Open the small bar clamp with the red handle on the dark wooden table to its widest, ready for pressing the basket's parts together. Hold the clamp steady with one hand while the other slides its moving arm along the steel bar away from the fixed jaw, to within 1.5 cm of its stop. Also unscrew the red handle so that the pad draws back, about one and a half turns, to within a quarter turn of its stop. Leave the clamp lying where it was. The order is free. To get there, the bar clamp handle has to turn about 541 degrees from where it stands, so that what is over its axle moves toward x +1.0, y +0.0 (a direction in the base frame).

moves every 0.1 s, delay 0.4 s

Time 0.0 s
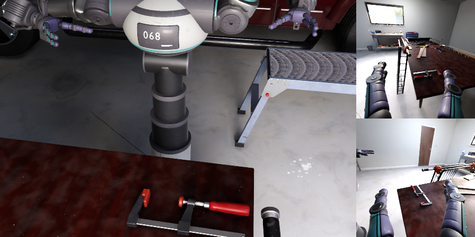C538 R439582427583512445447485417083t500450596i508549597m492549597e385593501 L566585442461508408408506540083t500550596i508451597m492451597e560535462

hold
R501504492501502500500t500503501i500498501m500498501 L502505493502499500500t500497501i500503501m500503501
R501510480504504501500t500511504i500492503m500492503 L506514482506498499500t500487504i500510503m500510503
R503516469506506502500t500503500i500497500m500497500 L508522470508498498500t500497500i500503500m500503500
R506521461507508502500t500509502i500493502m500493502 L508528462509498497500t500493502i500505502m500505502
R509526458508509503500t500519502i500486502m500486502 L504530457510497498500t500484502i500513502m500513502
R512528459508509503500t500498498i500502498m500502498 L499529455509497498500t500502499i500499499m500499499e495511472
R515530461508510503500t500496497i500502498m500502498 L493528455508497498500t500503497i500499498m500499498e493511472
R518531464508510503500t500493497 L487528456507498498500t500506497e492510475
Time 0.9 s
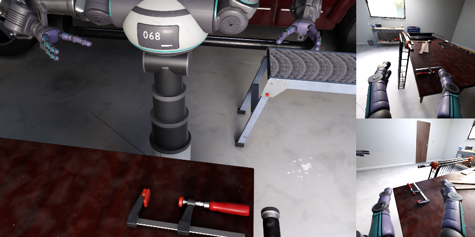C538 R440588415578518439440490421076t500457598i508544598m492544598e384583492 L569594430464518409408504538076t500543598i508456598m492456598e561538454

R520532467508510503500t500510500i500492501m500492501 L482527457507498498500t500490500i500507501m500507501e490510477
R522534470508511503500t500500499i500501499m500501499 L477526459507498498500t500501499i500498499m500498499e486511477
R525535474508513503500t500501499i500498499m500498499 L472525462507498498500t500500499i500501499m500501499e483511478
R527536478509514503500t500498498i500500498m500500498 L469525464506498498500t500496499i500501500m500501500e480512478
R526537483510514504500t500501499i500498499m500498499 L465524467506498499500t500481499i500513501m500513501e475513478
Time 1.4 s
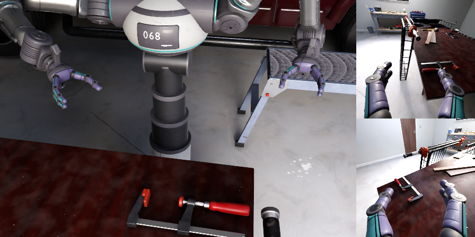C538 R449605395565532431427498431069t500461597i508541598m492541598e390574467 L564610406468533411406502534069t500540597i508459598m492459598e558544440

R525536487510514504500t500503500i500496500m500496500 L462524470507498499500t500500499i500500499m500500499
R524533492509515504500t500504500i500495500m500495500 L459524474508498498500t500503499i500501499m500501499
R522531496509515503500t500503500i500495500m500495500 L457523477508497498500t500505500i500498499m500498499
R519529499509515503500i500495500m500495500 L456524480509497498500t500488499i500510500m500510500
R517528502509515503500t500501500i500495500m500495500 L455525483510497497500t500500499i500501500m500501500
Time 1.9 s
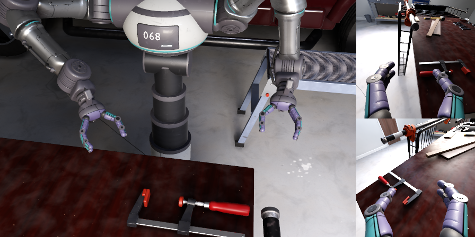C538 R462625383544548424413503452063t500463596i508538597m492538597e408572445 L547623387473545415405501531050t500528597i508467598m492467598e546550428

R515525503508515503500t500502500i500495500m500495500 L456525486512497497500t500499499i500503499m500503499e450515497
R513523505508514503500t500503500 L457525488513496497500t500499500i500503499m500503499e435521505
R512521506508514503500t500503500 L458526490514496497500t500486499i500512499m500512499e438525510
R511521508508515503500t500503500 L458528490515496497500t500501500i500501500m500501500e460524507
R510518508507514502500t500510499i500491499m500491499 L465526491514496497500t500499500i500502500m500502500e482519501
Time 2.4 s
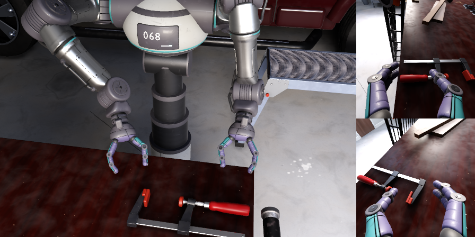C538 R472641382519562424402504479052t500467596i508530597m492530597e428576434 L523637377480561424403500526051t500530596i508468597m492468597e523558423

R507513506505510502500t500499500i500499500m500499500 L476519494511496497500t500506500i500497500m500497500e494513498
R504507504503506501500t500501500i500499500m500499500 L486511497507498498500
R502502502t500497500i500504500m500504500 L494504499503499499500
Ri500503500m500503500
hold
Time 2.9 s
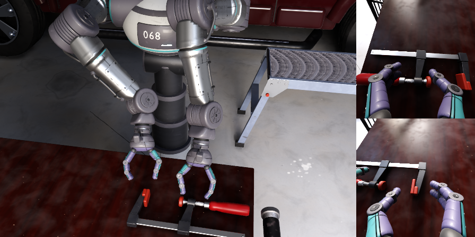C538 R477651386498572431400500503039t500474596i508524596m492524596e441581431 L504651372489579440402500518043t500527596i508473597m492473597e504569425

hold
R500508497t500503500i500497500m500497500 L500508497500501500500t500497500i500503500m500503500
R499516494t500509500i500493500m500493500 L499517494t500494500i500504500m500504500
R499521493t500501500i500499500m500499500 L499521492t500481496i500515498m500515498
R500521494501501500500t500503500i500497500m500497500 L499520493t500498500i500502500m500502500
R500516495t500503500i500496500m500496500 L499516496t500499500i500503500m500503500
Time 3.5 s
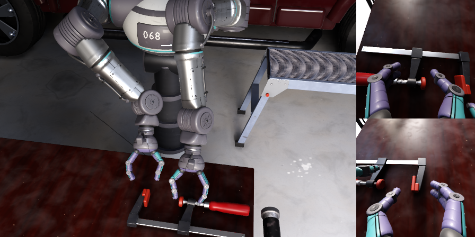C538 R477652386496573432400500505046t500471596i508528597m492528597e443582431 L502653372490581442402500517045t500529596i508472597m492472597e504571424

R500510497500500500500t500512498i500491499m500491499 L499511498t500504502i500499501m500499501
R500505499t500501500i500499500m500499500 L500505499
Rt500501500i500499500m500499500 Li500501500m500501500
L500500500
Rt500501500i500499500m500499500 Lt500498500i500502500m500502500
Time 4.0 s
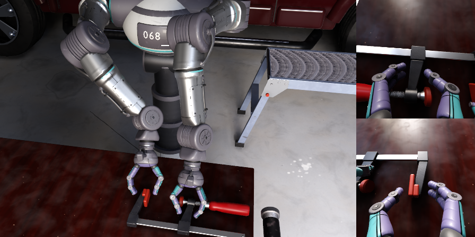C538 R477662383496573432400500506034t500477596i508522597m492522597e445591430 L501663369489581442402500518031t500521595i508479596m492479596e505581422

Rt500505500i500495500m500495500 Lt500495500i500505500m500505500
Rt500508500i500492500m500492500 Lt500494500m500509500
Rt500510500i500489500m500489500 Lt500494500i500505500m500505500
Rt500508497i500494498m500494498 Lt500494500i500505500m500505500
Rt500520489i500483493m500486494 Li500505500m500505500
Rt500530477i500473485m500477487 Lt500493498i500504499m500505499
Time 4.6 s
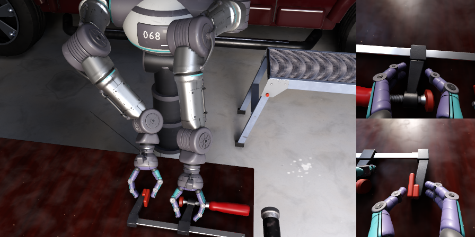C538 R477663383496573432400500506025t500482596i508518596m492518596e445591430 L501663368489581442402500518025t500518596i508482597m492482597e505581422

Rt500531475i500472484m500476486 Lt500481490i500514494m500516494
Rt500532474i500471483m500474485 Lt500471478i500523487m500524487
Rt500531475 Lt500476484i500519490m500520490
Ri500470483 Lt500478486i500518491m500519491
Lt500474481i500523488m500523487
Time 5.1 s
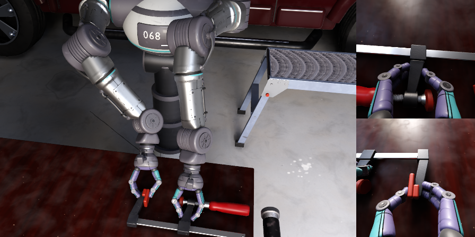C538 R477663383496573432400500506015t500487595i508515596m492512596e445591430 L501663368489581442402500518015t500513596i508487597m492486597e505581422

Lt500471477i500526486m500526485
L502500500t500470474i500527484m500527483
L510500498t500470475
L520500496
L529499495m500527484
L536499494
L539500493
L538500493
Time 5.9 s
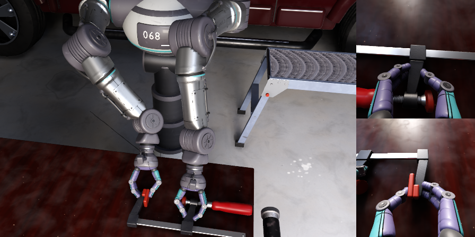C538 R477663383496573432400500506015t500487595i508515596m492512596e445591431 L505663368489581442402500518013t500511595i508487596m492487596e507581420

L533500495
L526500496t500475483i500521489m500522489
L517500497t500490496i500508497m500508497
L510500498t500501500i500500501m500500501
L505500499i500499500m500499500
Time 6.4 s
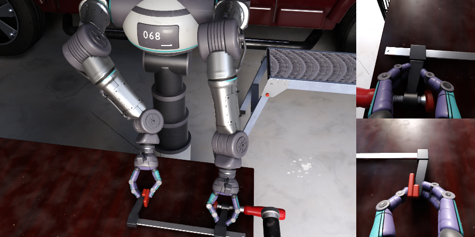C538 R477663383495573432400500506015t500487595i508515596m492512596e445591430 L524663364489581442402500518012t500511595i508487596m492488596e522580415

Lt500499499
Lt500498499i500498500m500497500
Lt500499499i500496500m500495500
Lt500502499i500495500m500492500
Lt500503500i500495500m500492501
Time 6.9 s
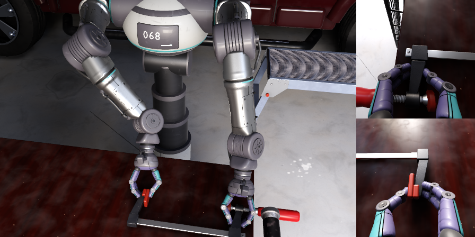C538 R477663383495573432400500506015t500487595i508515596m492512596e445591430 L529663363489581442402500518018t500516596i508487596m492487596e527580414

L500498501500501500500i500498500
L501492504499505500500t500505501i500495501m500491501
L504484508497511499500t500506500i500494500e501486502
L514476516493523498500t500505500m500497500e510480503
R500500501500499500500 L525471523490533498500t500503500e526477504
R500500500500496500500 L534476526488537499500m500501500
